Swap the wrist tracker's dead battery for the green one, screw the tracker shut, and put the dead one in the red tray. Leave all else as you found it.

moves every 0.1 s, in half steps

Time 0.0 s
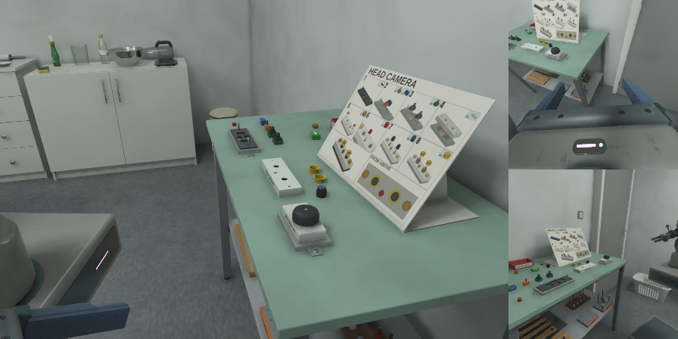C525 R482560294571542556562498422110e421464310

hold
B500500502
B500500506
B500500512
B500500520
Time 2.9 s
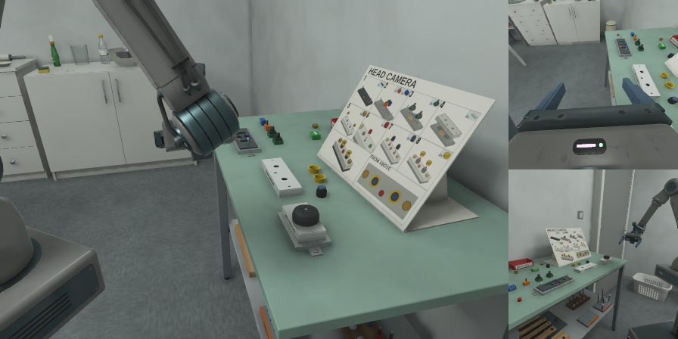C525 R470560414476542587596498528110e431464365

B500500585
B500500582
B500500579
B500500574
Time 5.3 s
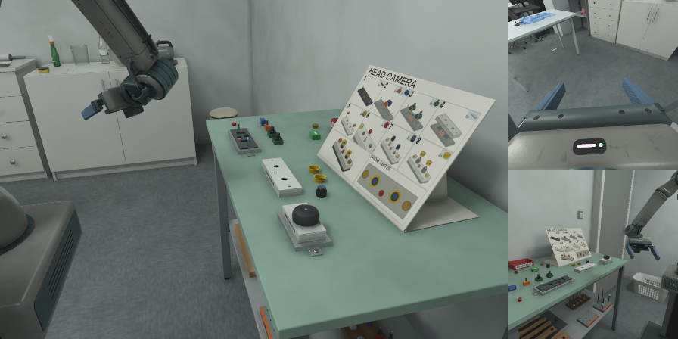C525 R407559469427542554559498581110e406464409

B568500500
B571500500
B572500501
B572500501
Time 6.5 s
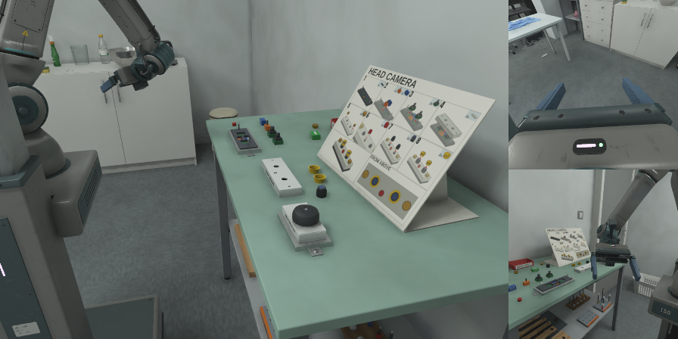C525 R390560539427542554559498581110e391464477

B503500496
B502500490
B504500481
B506500472
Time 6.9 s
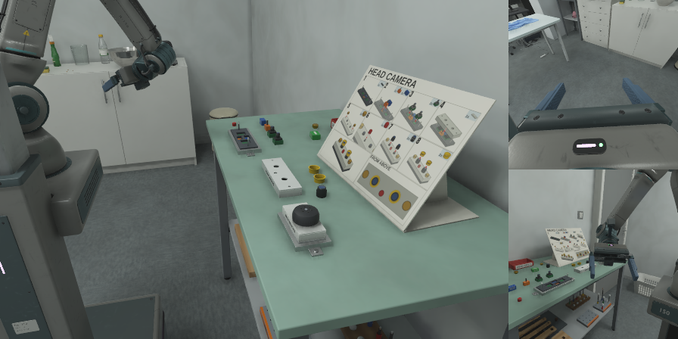C525 R392560541428542556560498580110e391464477

B509500464
R501500498 B511500457
B513499450
B514499443
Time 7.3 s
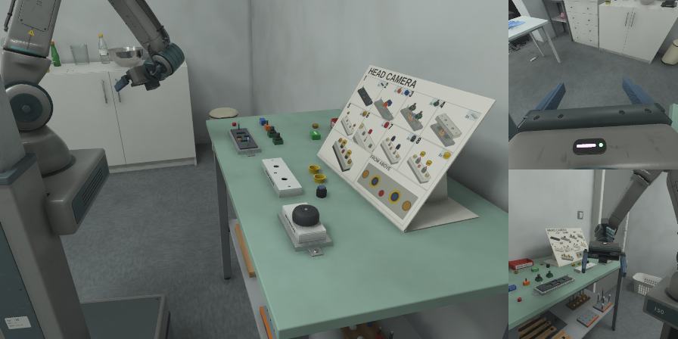C525 R403560541435542563569498572110e395464478

R503500500 B515499437
R502500501 B517499432
B518499427
B519499422
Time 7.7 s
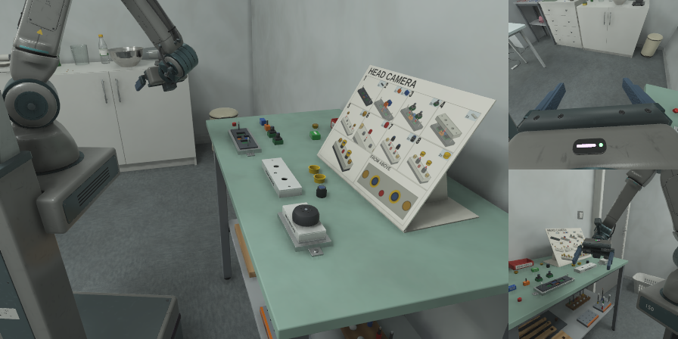C525 R422560539448542575582498558110e402464479

B520498418
R501500498 B521498415
B522498413
B522498412
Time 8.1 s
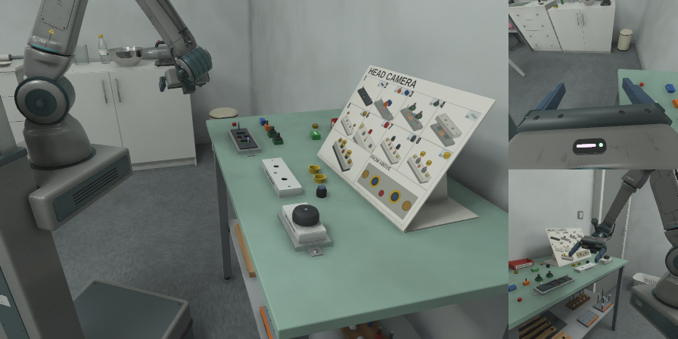C525 R441560532465542584592498540110e411464477

B522498410
B522498410
B522498412
B521498414
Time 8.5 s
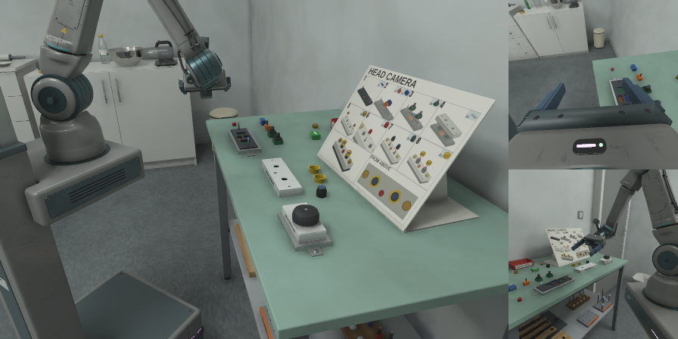C525 R465560517490542590599498512110e419464474

B521498416
B520498419
B519498423
B518498428
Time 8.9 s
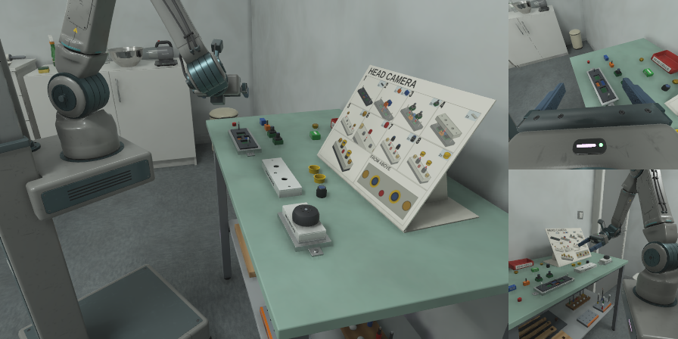C525 R480560500511542590599498489110e426464469

B517498433
B516498439
B514499445
B512499452
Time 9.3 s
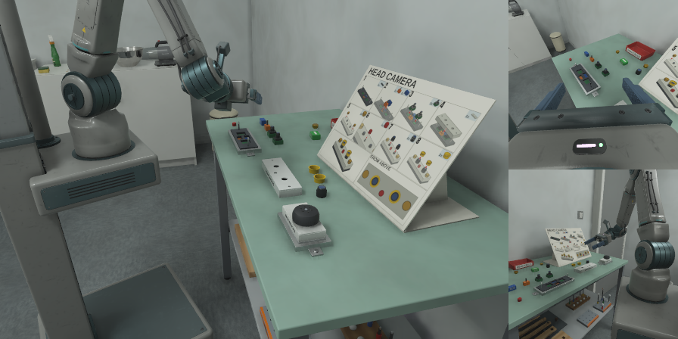C525 R489560486525542587596498473110e430464464

R499500502 B510499458
B508499465
B506499473
B504499481
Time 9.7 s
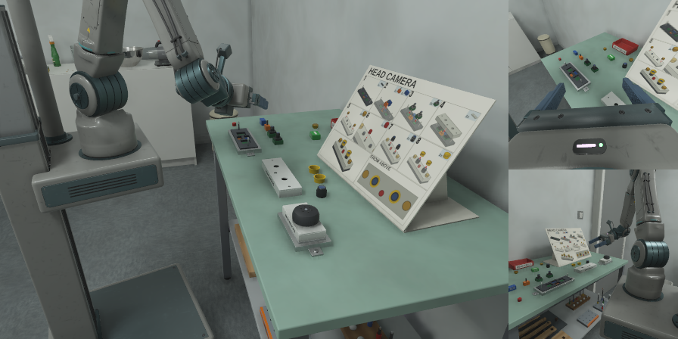C525 R493560476536542583592498462110e432464461

B503499489
R500500503
hold
hold
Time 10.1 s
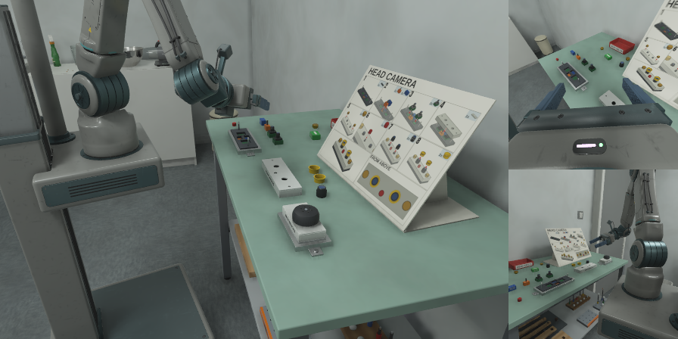C525 R494560474537542583592498460110e432464460

hold
hold
R506504487495504503500 B500500500
R514510470486510507500
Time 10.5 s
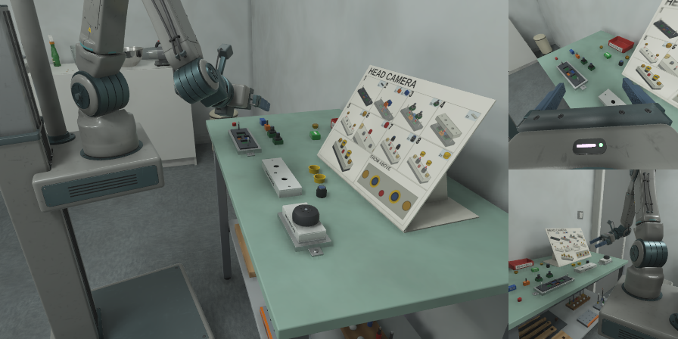C525 R495560473538544581591498458110e432464460

R527518445475518515500
R539524424464526522500
R546528406457532527500
R545528397454534527500
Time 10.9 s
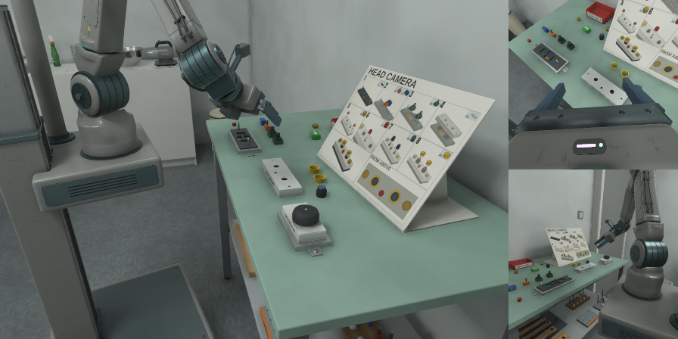C525 R503565457542568559582499442110e431463463

R545530395453534529500
R545528392452534528500
R545528392452534528500
R543526391452536528500
